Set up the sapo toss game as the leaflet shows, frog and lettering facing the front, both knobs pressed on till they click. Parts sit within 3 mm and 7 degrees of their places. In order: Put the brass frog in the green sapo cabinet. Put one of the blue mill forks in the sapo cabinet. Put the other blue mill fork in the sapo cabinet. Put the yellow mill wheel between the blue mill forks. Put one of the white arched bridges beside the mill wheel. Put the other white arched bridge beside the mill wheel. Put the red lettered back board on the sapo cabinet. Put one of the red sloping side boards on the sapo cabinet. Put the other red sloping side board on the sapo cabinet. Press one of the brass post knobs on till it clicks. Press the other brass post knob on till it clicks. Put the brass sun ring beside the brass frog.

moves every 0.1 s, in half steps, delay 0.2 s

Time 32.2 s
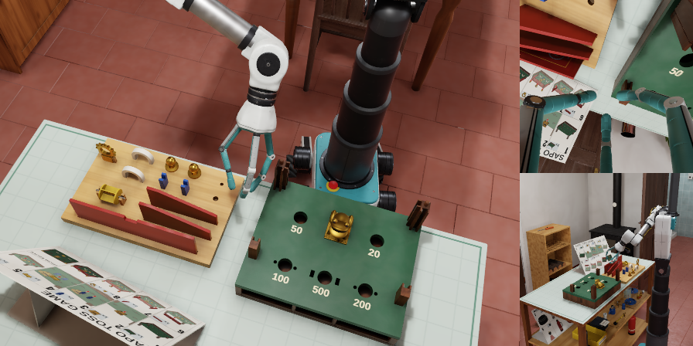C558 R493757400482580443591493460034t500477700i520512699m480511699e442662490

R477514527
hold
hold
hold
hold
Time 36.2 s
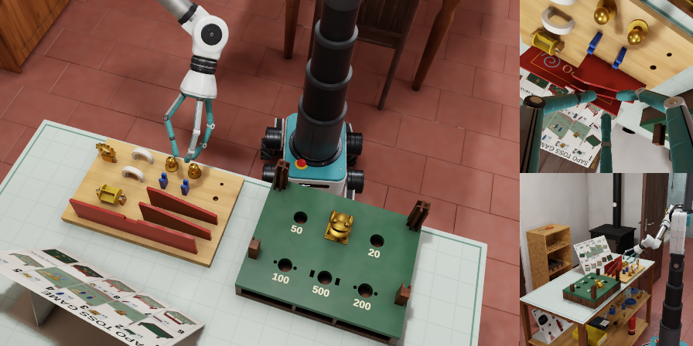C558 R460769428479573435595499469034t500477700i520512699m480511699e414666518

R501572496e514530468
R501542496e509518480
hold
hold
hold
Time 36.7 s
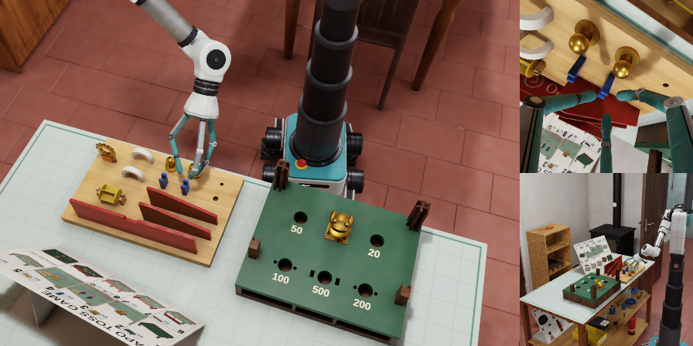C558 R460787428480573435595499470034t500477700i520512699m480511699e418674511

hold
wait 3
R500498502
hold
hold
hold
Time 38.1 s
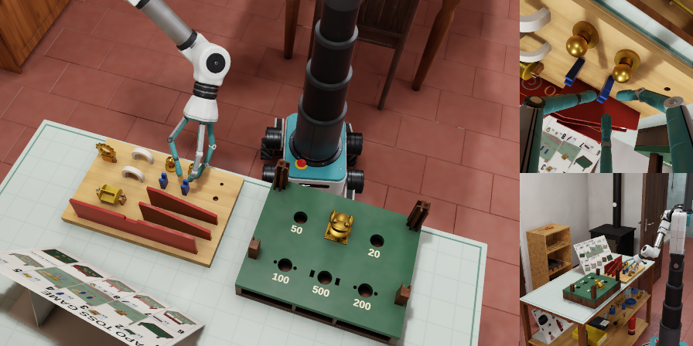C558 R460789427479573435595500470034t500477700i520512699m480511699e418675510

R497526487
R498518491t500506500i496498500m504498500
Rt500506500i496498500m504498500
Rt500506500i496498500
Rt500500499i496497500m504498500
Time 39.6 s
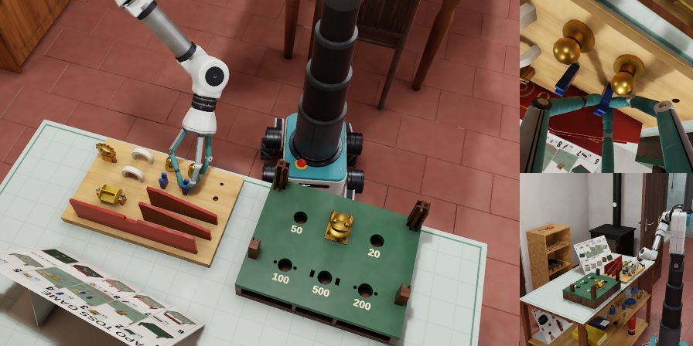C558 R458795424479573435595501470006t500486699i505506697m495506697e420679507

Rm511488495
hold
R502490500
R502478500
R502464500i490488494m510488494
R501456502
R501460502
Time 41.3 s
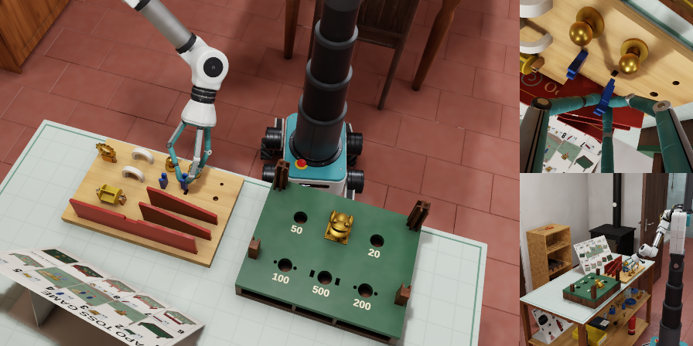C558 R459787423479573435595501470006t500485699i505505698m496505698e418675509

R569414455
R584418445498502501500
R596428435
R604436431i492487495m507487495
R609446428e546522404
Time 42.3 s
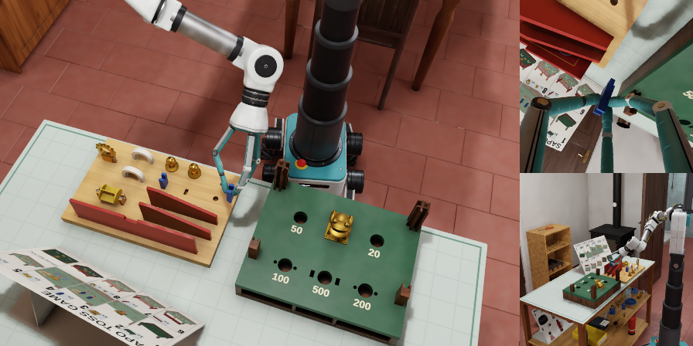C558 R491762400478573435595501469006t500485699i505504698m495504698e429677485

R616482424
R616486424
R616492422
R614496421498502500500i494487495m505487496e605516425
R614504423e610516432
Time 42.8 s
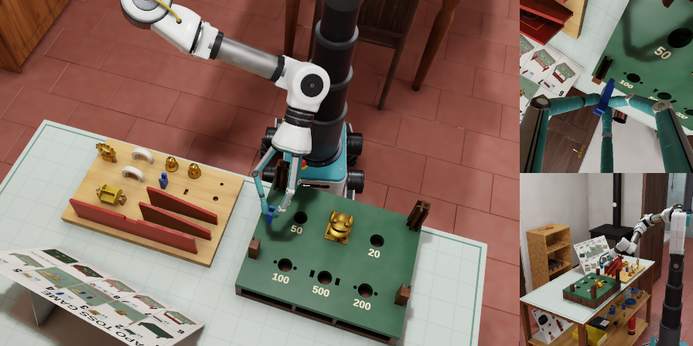C558 R514759384478572434595500468006t500485699i505504698m495504697e447682465

R614512423e614518440
R613524425e618522449
R611536429498500500500e620526458
R598552438e614532471
R583566447e605536483
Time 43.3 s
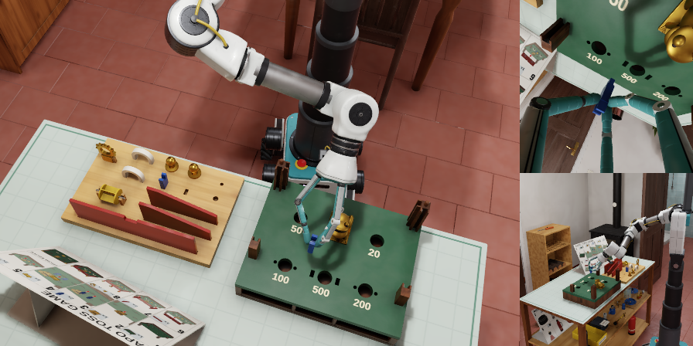C558 R536762368477572434594500467006t500485699i505504697m495504698e470686451

R559568463498500500500e582536494
R539560477
R521546489
R509530496
R504518501t500519493i495487496
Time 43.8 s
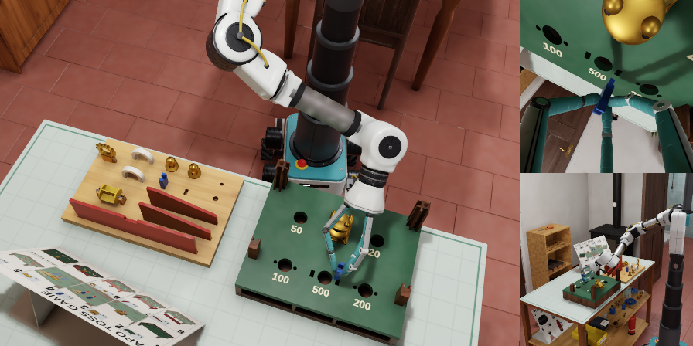C558 R550774359477571434594500467006t500485699i505504697m495504698e490692447

hold
hold
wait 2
R501500502
R501504502500500498500
R501508502
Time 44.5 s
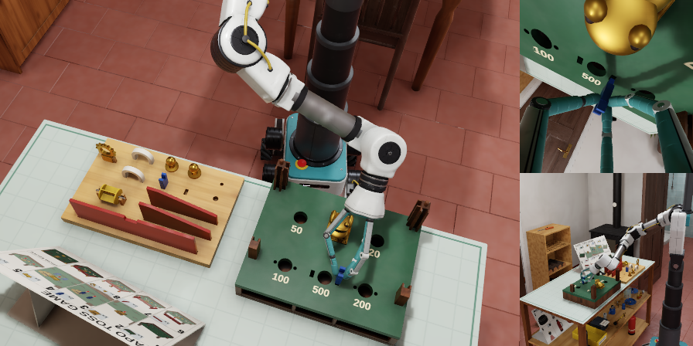C558 R551778358477571434594499467006t500485699i505504698m495504698e492694448

R501510502
R501512502
R501512502
R503514503
R501514502
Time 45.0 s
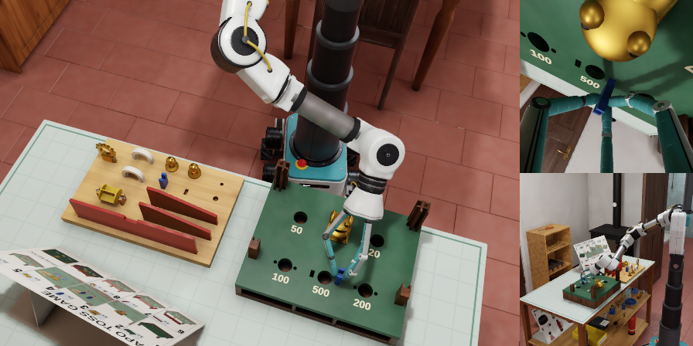C558 R551780358478572434594498467006t500485699i505504698m495504698e493695449

hold
hold
hold
hold
hold
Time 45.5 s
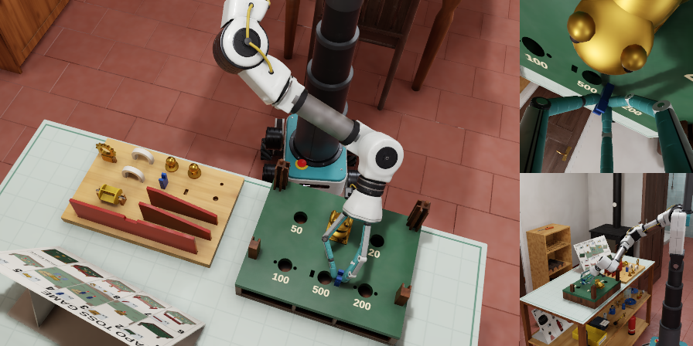C558 R551782358478572434594498467006t500485699i505504698m495504698e493697449

R501500502
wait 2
Rt500510497i498493498m502494499
Rt500499500i500500501m501500500
Ri501500500m499500500
Rt500499500i502500500m499500500
R502500500t500499500i502500500m498500500
Rt500498500i503501500m497501500
Rt500493500i511505501m489505501
Ri511505501m489505501
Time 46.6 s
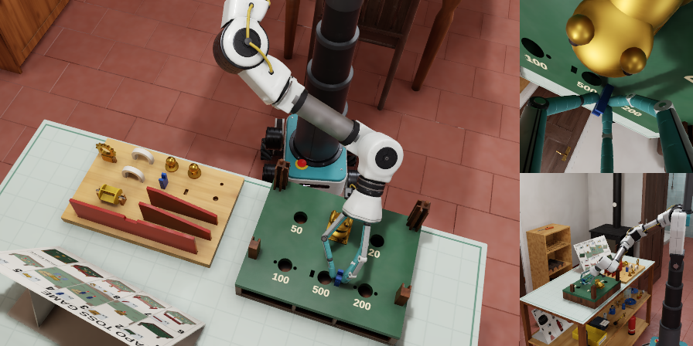C558 R551783359478572434594498467011t500481699i507505698m493505698e493697449

Rt500498500
Rt500502500
hold
hold
hold
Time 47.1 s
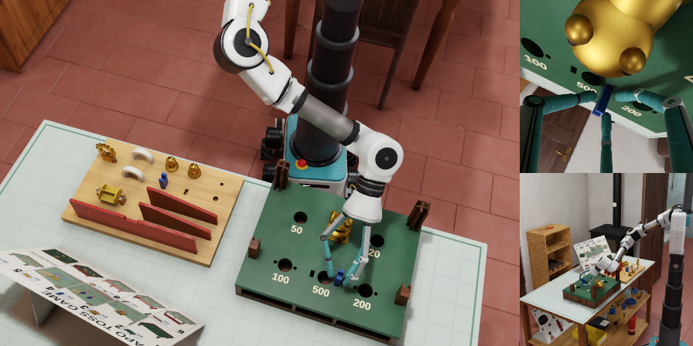C558 R551783358478572434594498467030t500478699i518511699m482511699e494697449

R503480511
R505462520t500499500i502501500m498501500
R505442528e471474493
R499430537e461468492
R482418547502500499500e439460495
R459412558504500499500
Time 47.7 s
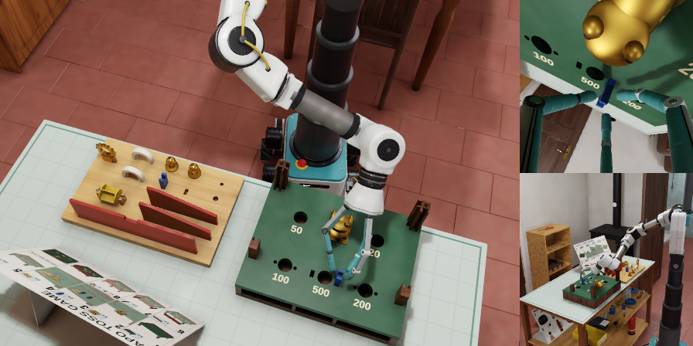C558 R551777361478572434594498467033t500477699i520511699m480512699e491695449

R434420568506500500500
R413432575508500500500
R400450580509500498500
R393462583509500498500e376466550
R389472582509500498500
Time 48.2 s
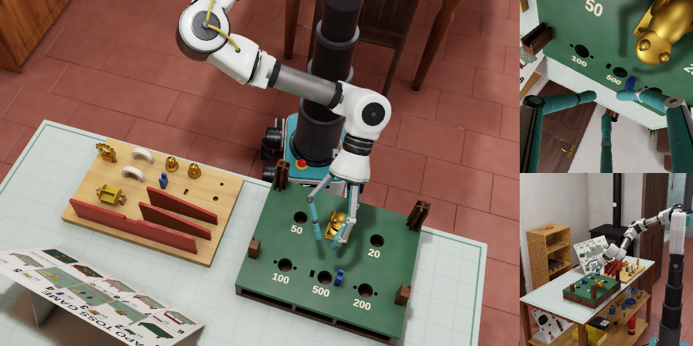C558 R540762374479574436595498468034t500477699i520512699m480512699e475688450

R387480581511500499500
R387488581511500499500
R385494581511500499500e389466584
R385500581509500498500
R384502578509500498500
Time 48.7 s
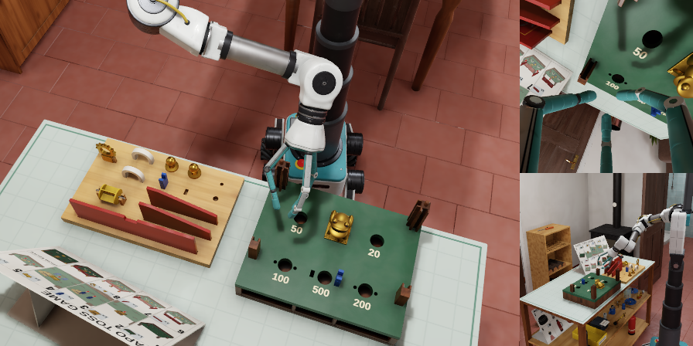C558 R517758390481578441595499468034t500477699i520512699m480512699e450682462

R384508578509500498500
R384510576509500498500
R384516576511500499500e418456616
R383518574511498499500e427452618
R383524572509498498500e438452616
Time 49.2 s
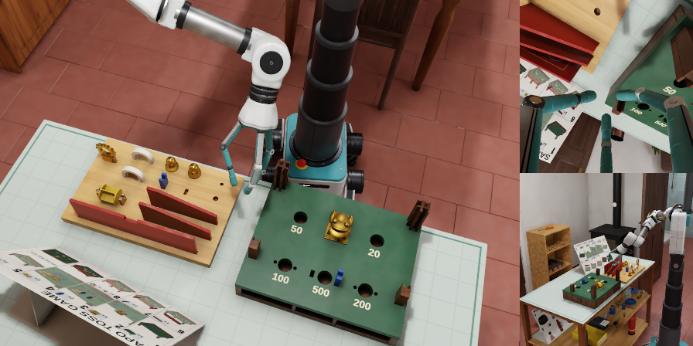C558 R493760405483582446595499468034t500477699i520512699m480512699e430676482

R383528572509498498500
R385536572509500498500
R386540569509500498500
R387550565509500498500
R390560559509500498500
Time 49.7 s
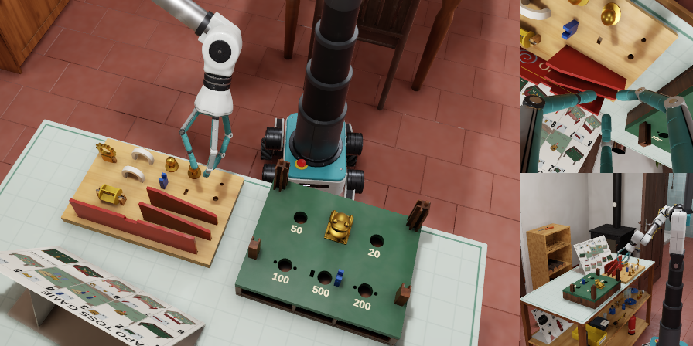C558 R469766420484586451595500469034t500477699i520512699m480512699e418667505

R403572550509500498500
R418580539507498498500
R440574524
R459562515504500499500
R478538507
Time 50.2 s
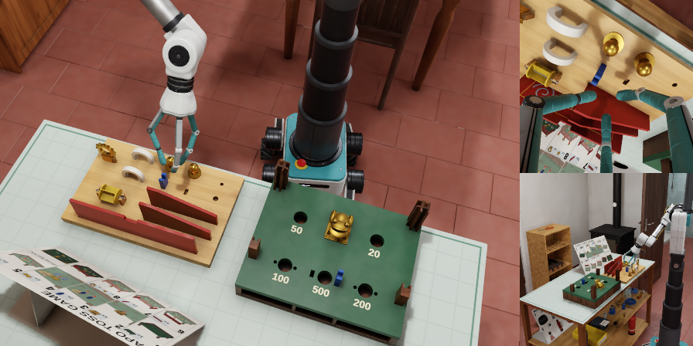C558 R449780430486589456595500469034t500477699i520512699m480512699e414663519

R491518504
hold
hold
hold
R503508497500498500500
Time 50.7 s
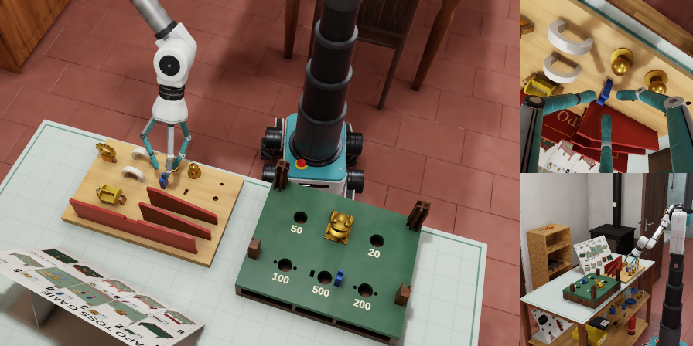C558 R445787431486589457595500469034t500477699i520512699m480512699e414664519

R502516492498498501500
R500526490
R501530488498498500500t500503500i498499500m502499500
R499530487t500505500i496498500m504498500
R499528489t500505500
R500518494t500505500i496498500m504498500
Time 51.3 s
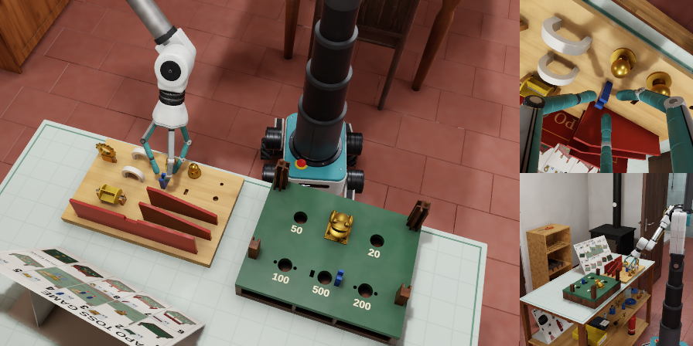C558 R445791430486589456595500470033t500478699i520511699m480511699e415666517

Rt500505500i496498500m504498500
R502500499t500505500i496498500m504498500
Rt500505500i496498500m504498500
Rt500499500i496498500m500499500
R502498500t500504498i496497498m504496498
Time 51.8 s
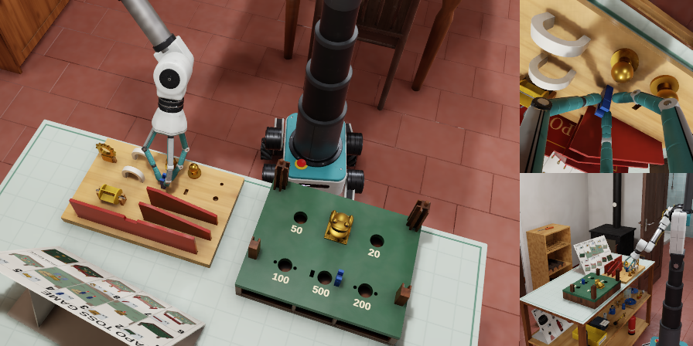C558 R444795428487589456596500471018t500485700i514508699m486509699e416669515

Rt500511496i491493496m511492496
Rt500517494i486490493m517489493
Rt500517494i487490494m514490494
Rt500517494i492490496m507490496
Rt500515495i493489496m504489497
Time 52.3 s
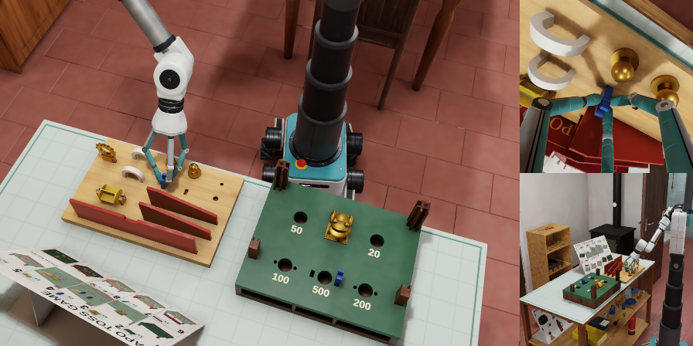C558 R444795428487589456596500471008t500486699i506507697m495507697e416669515

Ri493488496
Ri494488496m504488497
hold
Rt500516494i495488496m504488496
hold
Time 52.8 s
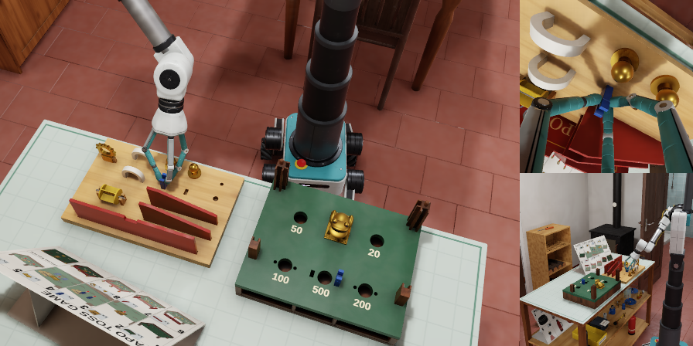C558 R444795428487589456596500471007t500486699i506506697m495506697e416669515

Ri496487496m503488496
Rt500517494m502488497
hold
R504494501i497488497m500488498
hold
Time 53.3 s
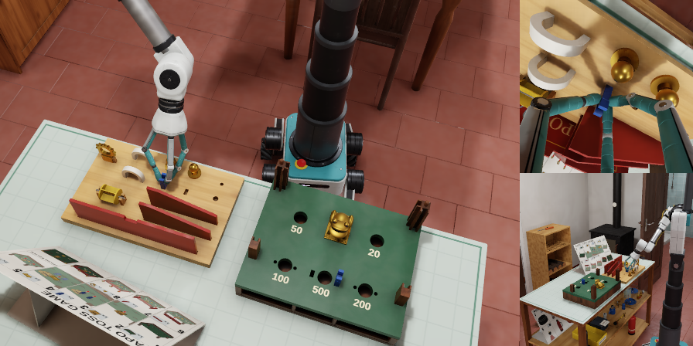C558 R444795428487589456596500471007t500485699i506505697m495505697e416669515

hold
hold
hold
R501484502
R501472502
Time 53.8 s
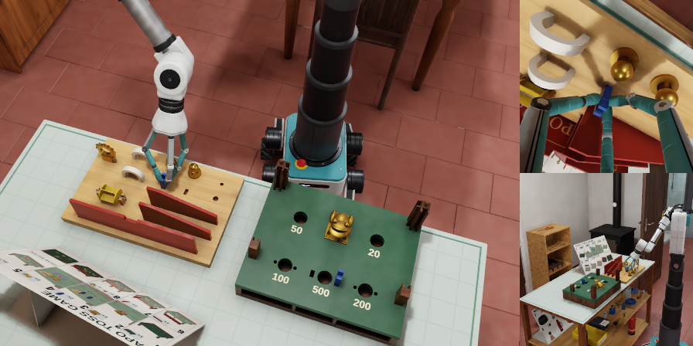C558 R444795428487589456596500471007t500485699i506504697m495505697e416669515

R501458502
R501456502
R503466503
hold
R501490502
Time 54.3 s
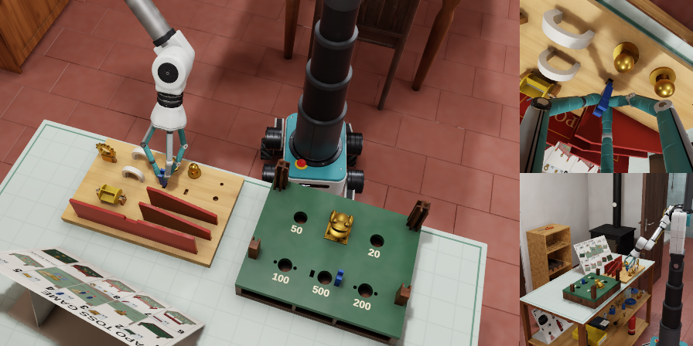C558 R444789428487589456596500471007t500485699i506504697m495505697e415666517

Rt500519493i498488497m500488498
hold
hold
R509480498
R516460492e498484501
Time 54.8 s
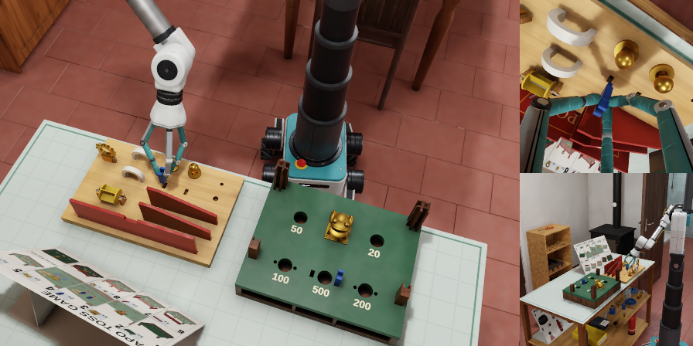C558 R444788428487589456596500471007t500485699i506505697m495505697e415665518

R532432481500500502500e497478497
R549416469
R569412455
R586418445
R596428435500502500500
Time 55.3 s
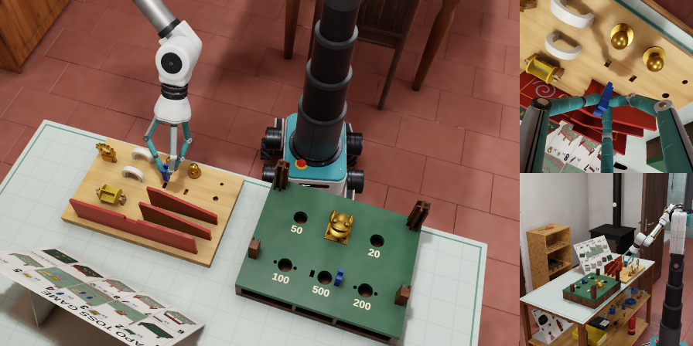C558 R449778425486589456596500470007t500485699i506505697m495505697e414663517

R604438431
R607446428500502502500
R611454427
R613460425500502502500e548518388
R613466425e555514388
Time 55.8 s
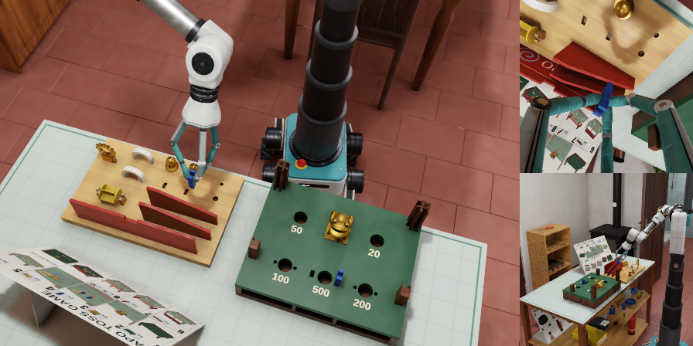C558 R468765411486589456595500470007t500485699i506505697m495505697e418665503

R614472423e563514388
R614478423e568514393
R616482424e576514395
R616486424498502501500e583514399
R616492424
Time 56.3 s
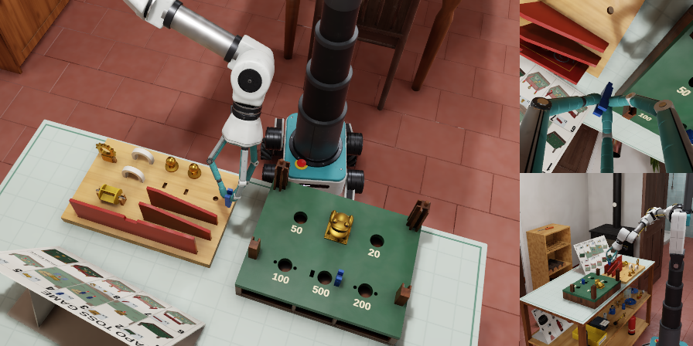C558 R490760395485589456595501469007t500485699i506505697m495505697e429668480

R616496422
R616504422
R616512424500502500500
R613524427e611524429
R609536428e612526437
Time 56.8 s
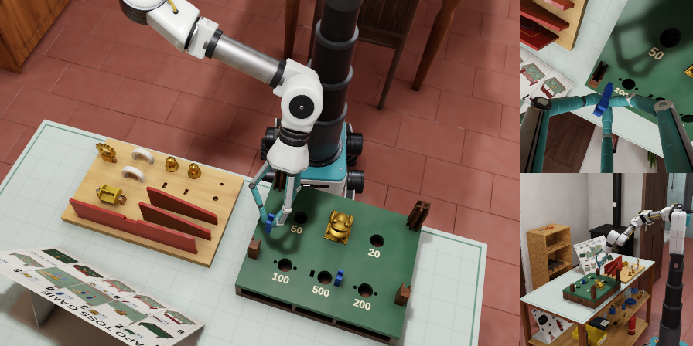C558 R513759379484588456595501468007t500485699i506505697m495505697e448672460

R596552435
R583564447
R561566464
R541560477498500500500
R521546489
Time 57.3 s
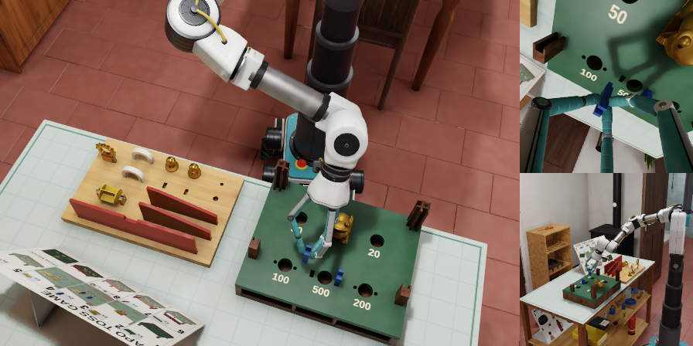C558 R533769366483589457594502467007t500485699i506505697m495505697e471678447

R509534496
R504518501
hold
hold
hold
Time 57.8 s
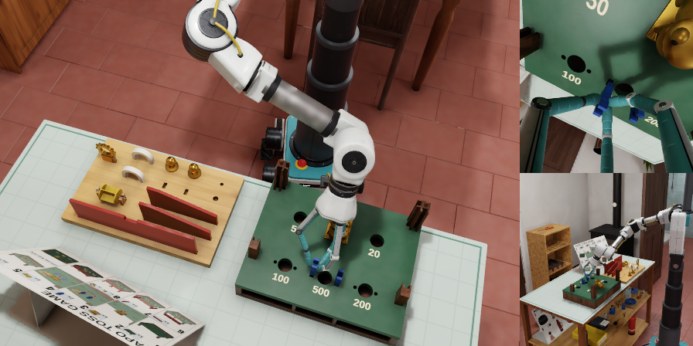C558 R536778363483588456594501467007t500485699i506505697m495505697e479684447

hold
R501500502
R501504502498498500500
R500508502
R500512502
R501512502
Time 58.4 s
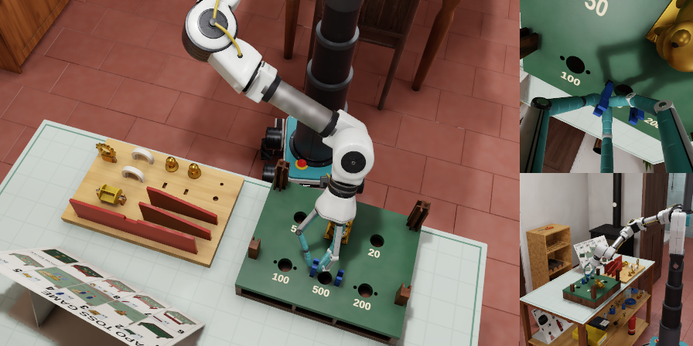C558 R536778363484588456595501467007t500485699i506505697m495505697e479684447

R503512503
R503512503
R501512502
hold
R501504502
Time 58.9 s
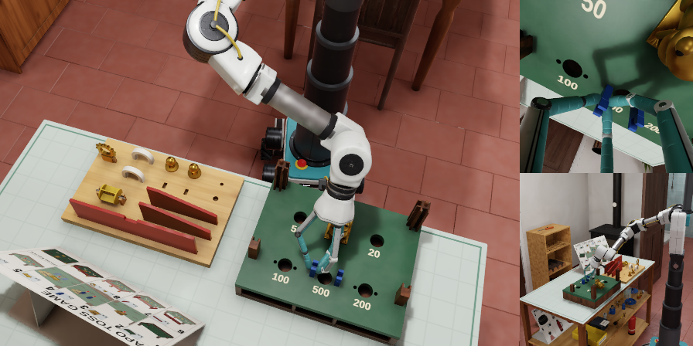C558 R536781363484588455595501468007t500485699i506505697m495505697e479686448

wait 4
R501500502
hold
hold
Rt500510497i499494499m500494499
Rt500499500i500500501m501500500
Ri501500500m499500500
R501502502t500499500i502500500m498500500
R501500502t500499500i503501500m497501500
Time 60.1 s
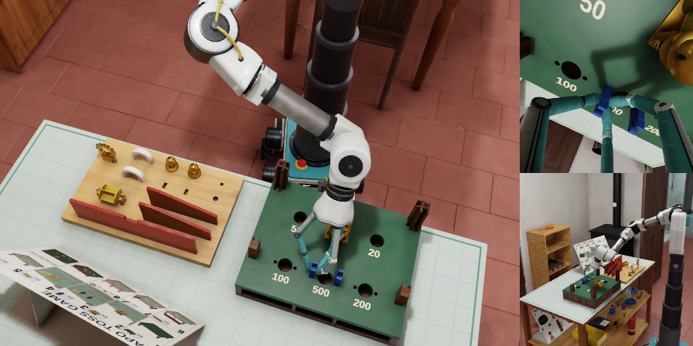C558 R536782363484588455595501468008t500484699i506505697m494505697e479687448

Rt500498500i503501500m497501500
Rt500494500i509504501m490504501
Rt500495500i509504501
Rt500498500i507503501m493503501
Ri503501501
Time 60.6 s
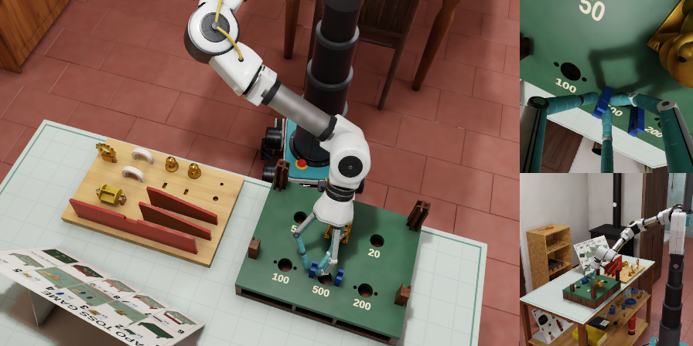C558 R536783363484588455595501468018t500480700i511508698m489508698e479687448

Ri502501501m498501501
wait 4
R502496500
hold
hold
R504478507e495484495
R505460514t500497500i503501500m497501500
R499440520500500502500t500492500i508504500m492504500
